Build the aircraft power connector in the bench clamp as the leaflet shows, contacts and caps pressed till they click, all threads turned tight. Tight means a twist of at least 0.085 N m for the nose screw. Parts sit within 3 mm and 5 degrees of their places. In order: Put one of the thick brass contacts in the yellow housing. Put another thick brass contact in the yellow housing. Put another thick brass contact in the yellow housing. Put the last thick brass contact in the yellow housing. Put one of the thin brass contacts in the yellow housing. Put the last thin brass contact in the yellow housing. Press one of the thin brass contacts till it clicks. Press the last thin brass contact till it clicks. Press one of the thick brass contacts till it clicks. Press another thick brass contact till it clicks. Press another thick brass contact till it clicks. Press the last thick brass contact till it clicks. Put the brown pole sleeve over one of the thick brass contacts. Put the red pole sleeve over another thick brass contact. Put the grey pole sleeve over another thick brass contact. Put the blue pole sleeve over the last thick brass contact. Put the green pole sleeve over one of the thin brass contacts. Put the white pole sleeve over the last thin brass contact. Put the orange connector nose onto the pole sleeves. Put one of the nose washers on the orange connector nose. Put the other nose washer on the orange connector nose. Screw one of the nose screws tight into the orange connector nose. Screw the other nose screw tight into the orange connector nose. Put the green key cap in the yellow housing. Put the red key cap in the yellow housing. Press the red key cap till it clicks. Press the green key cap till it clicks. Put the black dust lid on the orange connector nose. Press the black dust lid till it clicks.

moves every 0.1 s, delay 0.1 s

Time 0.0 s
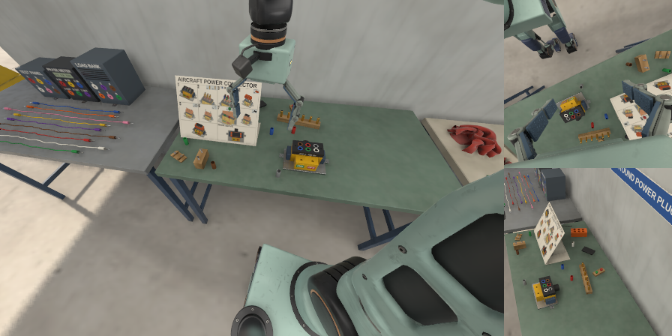C554 R508575343500600501405500532138e538500260

hold
B502502501
B506506503
B511511506
B516517508
B521522511
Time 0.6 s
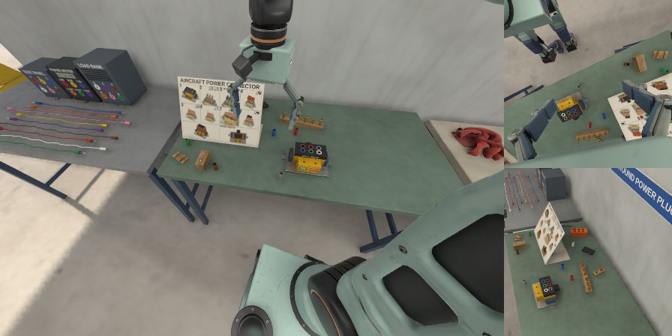C554 R508575343500600501405500532138e538500259

B526527514
B530531516
B532534517
B533535518
B535537518
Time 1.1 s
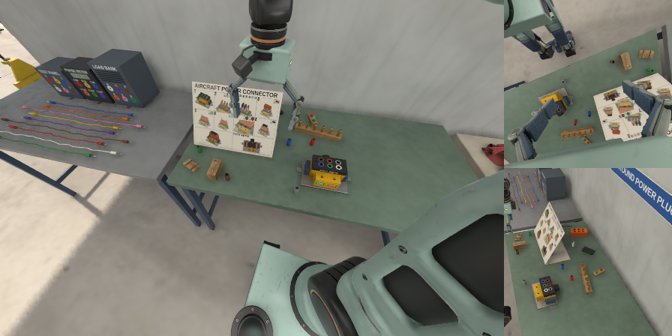C554 R508575343500600501405500532138e539500258

B535537518
B534536518
B532534518
B530531516
B526527514
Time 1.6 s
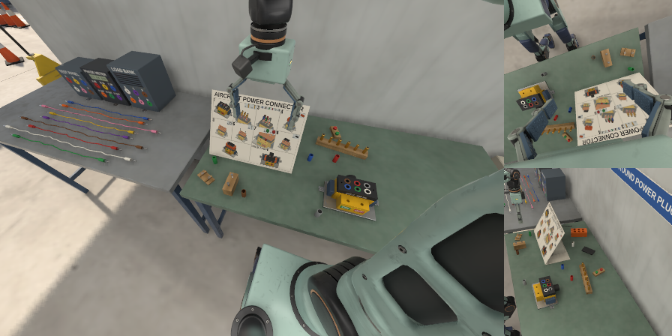C554 R508575343500600501405500532138e539500258

B522523512
B518519510
B513514507
B508508504
hold
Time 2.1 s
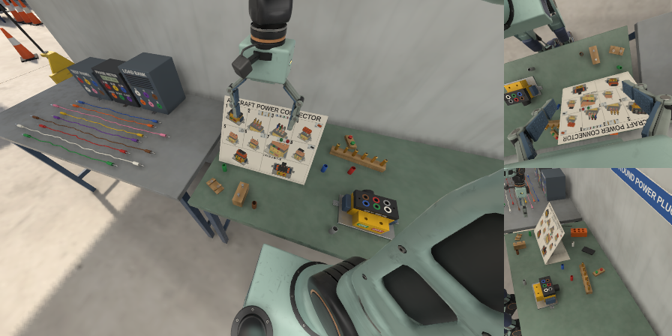C554 R508575343500600501405500532138e538500259

hold
hold
hold
hold
R508496504500500500460
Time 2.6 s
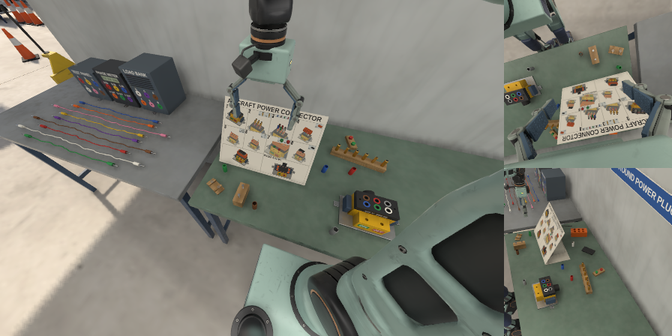C554 R508575343500600501405500532138e538500260

R518494509500500500460
R532501516500500500460
R542509522500500500460
R547513525500500500460
R548513525500500500460
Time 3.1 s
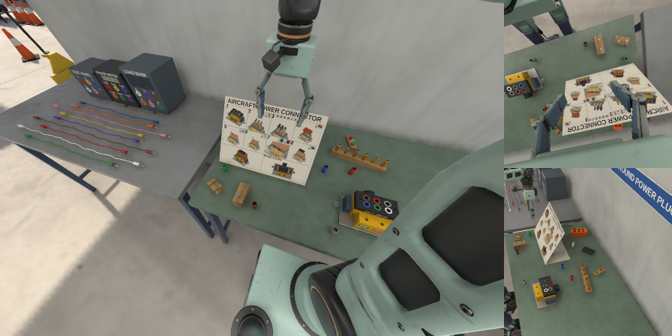C554 R523576351500600501405500532093e538501263

R549513525500500500460
R549514525500500500460
R548513525501500500470
R548513525
R549513524
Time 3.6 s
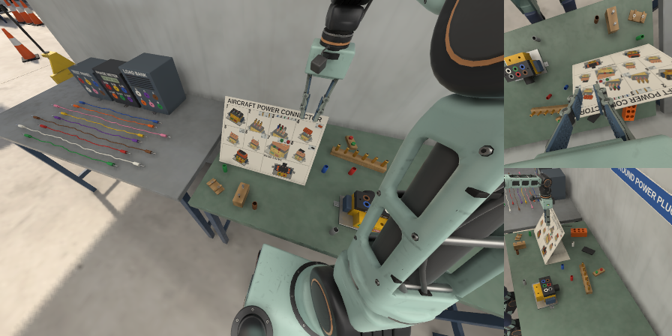C554 R549583365499600500405499532027e541504276

R549514525500500499500
R548513525
R548513525
R548513525
R548514525
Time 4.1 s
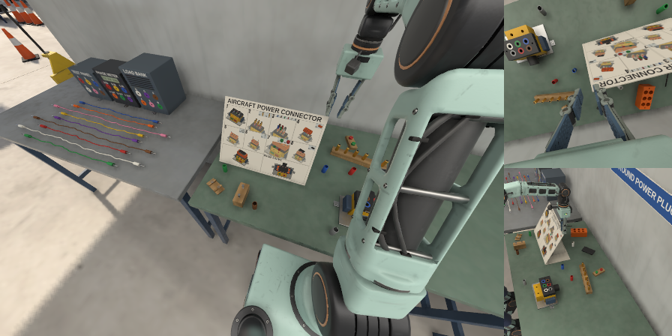C554 R575590379500600500405500532027e548512294

R547514524
R547515524
R543520522
R536527519
R526533514
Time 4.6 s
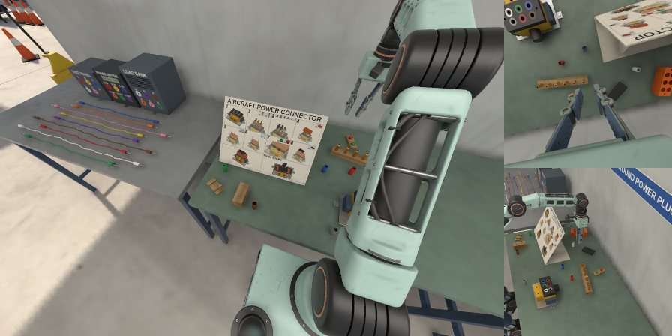C554 R600600391500600499405500532027e562529311

R517536510
R509536505
R504536502
R501536501
R500535501
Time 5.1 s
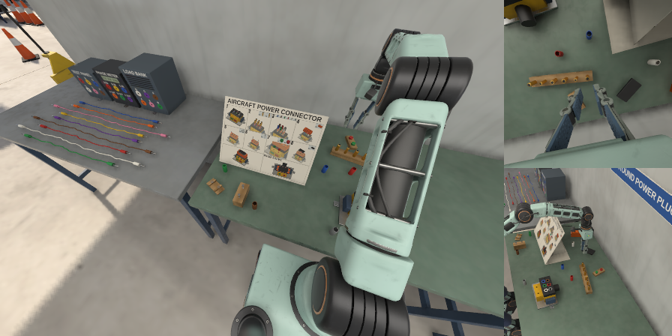C554 R607619395500600500405500532027e567539317

R499534500
R500534499
R500530499
R500524500
R500514500
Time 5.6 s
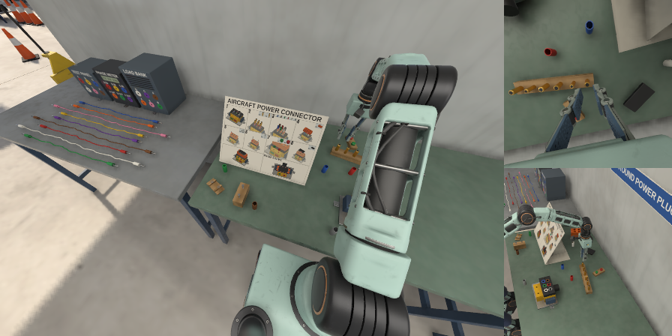C554 R606637395500600500405500532027e568542319

hold
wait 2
R500500500
hold
hold
R500509498
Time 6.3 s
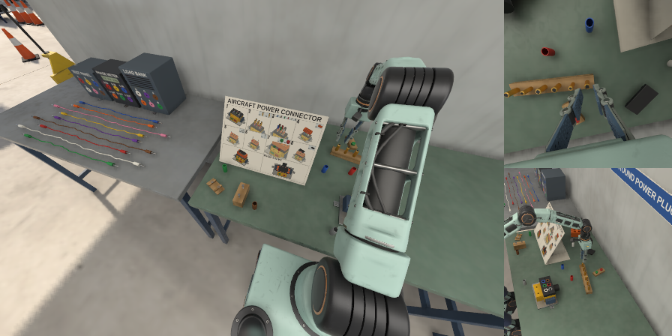C554 R606639395500600500405500532027e568544320

R500518497
R500521498
R500517500500500501500
R500516499
R500513500500500500500
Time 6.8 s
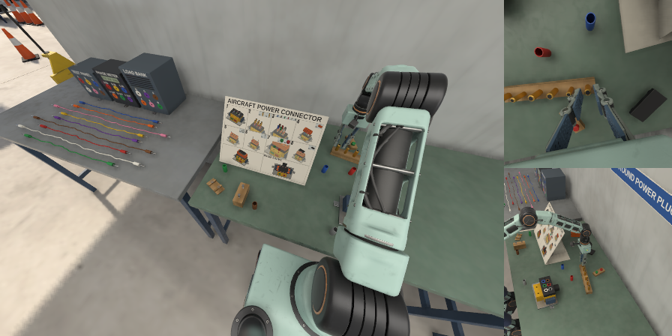C554 R606648394499600500405499532027e569546321

R500508500
hold
hold
hold
R500500500500500500473
hold
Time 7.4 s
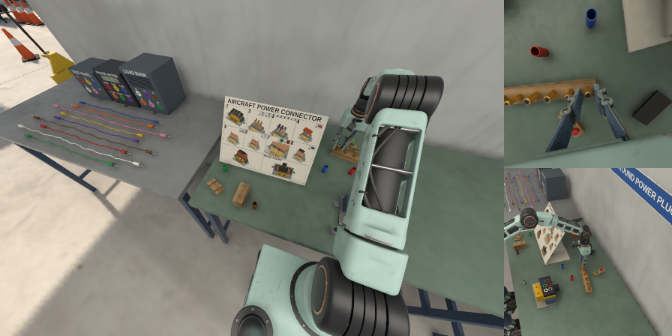C554 R607650394500600500405500532027e569547322

hold
hold
hold
hold
R500498500
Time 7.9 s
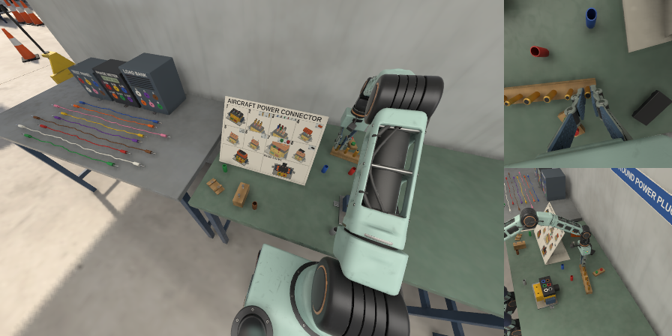C554 R607651394500600500405500532013e569547322

R500491500
R500482498
R500478487e493480490
R500478474
R500481462
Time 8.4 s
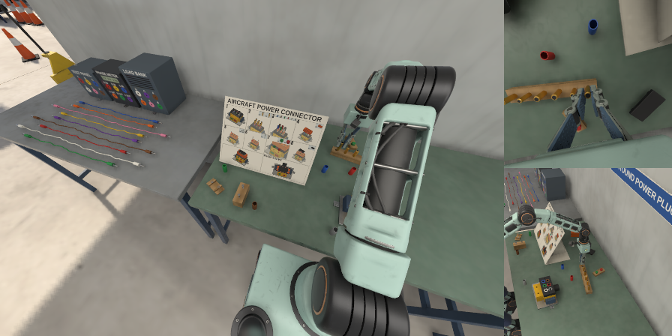C554 R607643390500600500405500532013e568543320

R500484454
R499487451
R500487450
R500487450
R500487450
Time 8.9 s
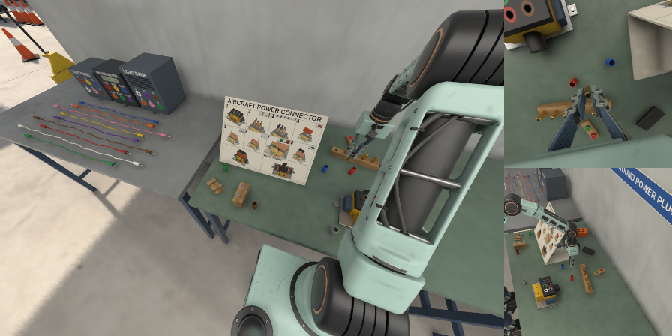C554 R607635366500600501405500532013e564523304

R500487451
R500487451
R500487451
R500488451
R500488452
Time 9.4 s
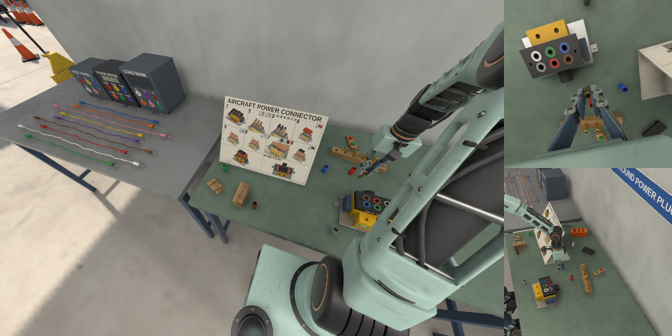C554 R607628339500600501405500532013e561510285

R500490457
R500497470
R500505482
R501506492
hold
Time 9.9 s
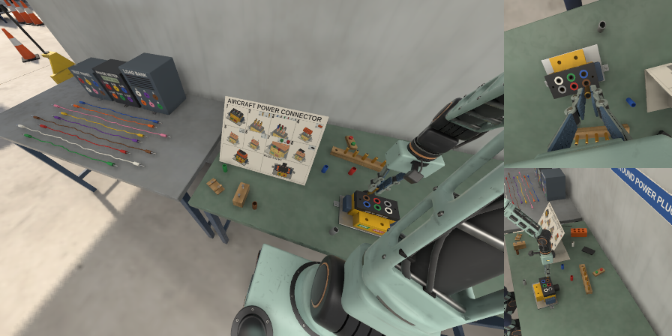C554 R607627322500600500405500532013e557504272

hold
hold
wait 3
R500507499
R501513498
R501510499
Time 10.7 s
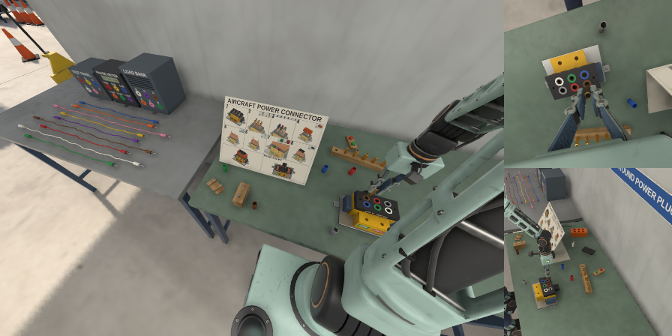C554 R607628321500600500405500532013e558504273

hold
R500502500
R500506500
R500510500
R500511500
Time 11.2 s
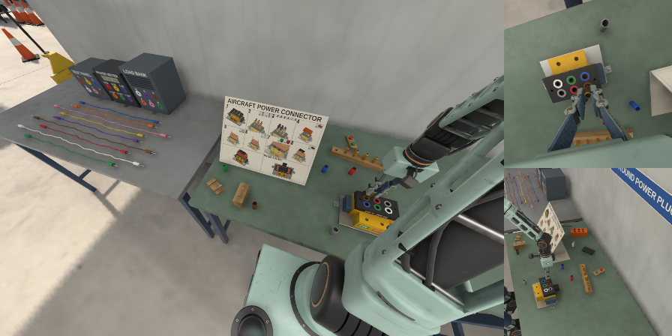C554 R608632321500600500405500532014e559505275

R500507500
hold
hold
R500500500500500500512
hold
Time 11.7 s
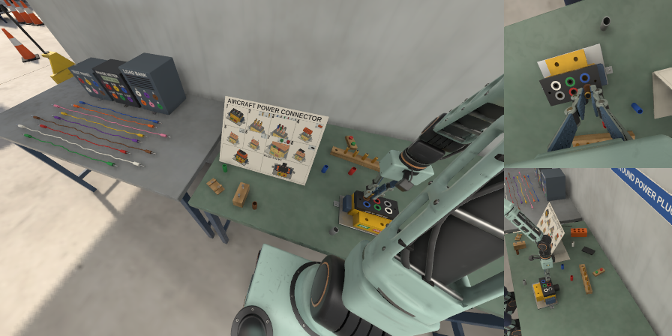C554 R608635321500600500405500532013e560506276

hold
hold
R500498500
R500488500
R501478502
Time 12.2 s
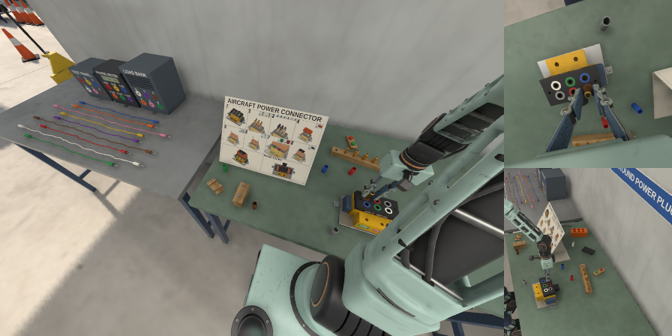C554 R608635321500600500405500532026e560506276

R504480514
R508489529
R512500542
R514506548
R514509550
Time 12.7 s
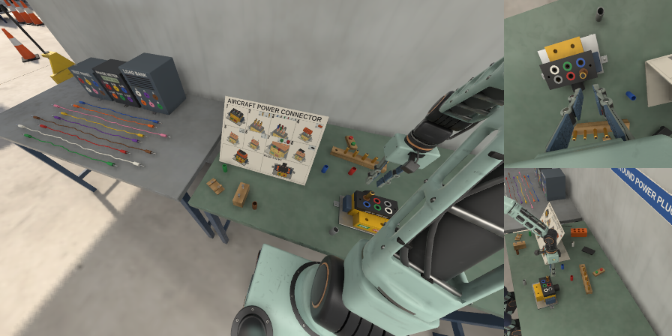C554 R611627332500600499405500532026e561508280

R514509551
R515509550
R515509550
R514509550
R514509550e511534533
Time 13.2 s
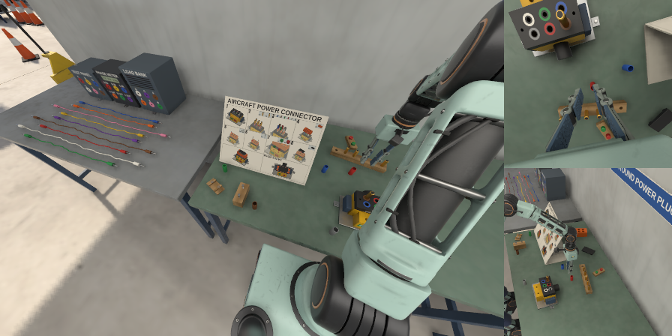C554 R618632359499600499405500532026e569522300

R514509549
R514509546
R510512532
R506513518
R502508507
